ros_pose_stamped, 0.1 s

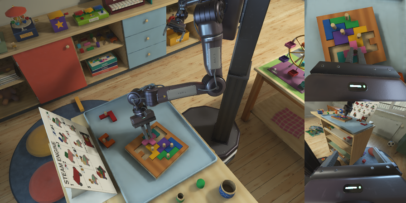R 361 -206 127, 4 95 -30, 97 3 23, 110. L 230 566 67, -40 36 -84, 67 74 0, 12. Base. Camera -67 1155 1036, 28 -62 -74, -93 -36 -5
right_pose: {position: {x: 0.3606, y: -0.2057, z: 0.1272}, orientation: {x: -0.509, y: -0.624, z: -0.476, w: 0.354}}
right_gripper: {position: 0.1100}
left_pose: {position: {x: 0.2304, y: 0.5662, z: 0.0671}, orientation: {x: -0.345, y: -0.896, z: -0.102, w: 0.260}}
left_gripper: {position: 0.0115}
base: {forward: 0.0000, left: 0.0000, turn_left: 0.000}

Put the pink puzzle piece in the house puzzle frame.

right_pose: {position: {x: 0.3607, y: -0.2058, z: 0.1271}, orientation: {x: -0.509, y: -0.624, z: -0.476, w: 0.353}}
left_pose: {position: {x: 0.2304, y: 0.5657, z: 0.0606}, orientation: {x: -0.345, y: -0.896, z: -0.102, w: 0.260}}
left_gripper: {position: 0.0063}
base: {forward: -0.0002, left: 0.0000, turn_left: 0.000}
